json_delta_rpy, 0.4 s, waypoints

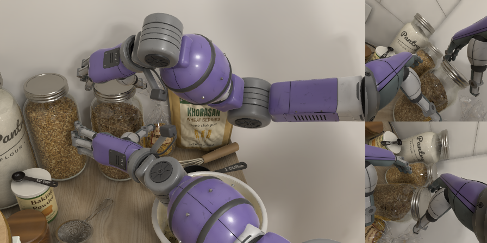R 592 -392 1153, -10 -65 -76, 99 -15 0, 96, tips 14 -11 123, 21 104 125, 3 106 125, -13 105 122. L 599 -345 1080, -5 -97 -22, -100 6 -5, 96, tips 15 30 112, 21 -123 113, 4 -123 114, -12 -124 111. Camera 557 304 1583, -12 -78 -61, -99 14 2

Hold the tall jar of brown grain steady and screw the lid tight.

{"right": {"position": {"x": -2.1, "y": -2.1, "z": -0.5}, "rotation": {"roll": -0.1, "pitch": 0.1, "yaw": 36.7}, "thumb": {"thumb_x": 1.0, "thumb_y": -1.8, "thumb_z": -0.3}, "index": {"index_x": 0.0, "index_y": 1.6, "index_z": -0.8}, "middle": {"middle_x": 1.0, "middle_y": 0.2, "middle_z": 0.0}, "ring": {"ring_x": 0.1, "ring_y": 1.4, "ring_z": -0.1}}, "left": {"position": {"x": -0.2, "y": -0.1, "z": -0.1}, "thumb": {"thumb_x": -0.1, "thumb_y": 0.1, "thumb_z": 0.5}, "index": {"index_x": 0.1, "index_y": 0.7, "index_z": 0.8}, "middle": {"middle_x": -0.1, "middle_y": 0.0, "middle_z": -0.1}, "ring": {"ring_x": 0.1, "ring_y": -0.2, "ring_z": -0.1}}}
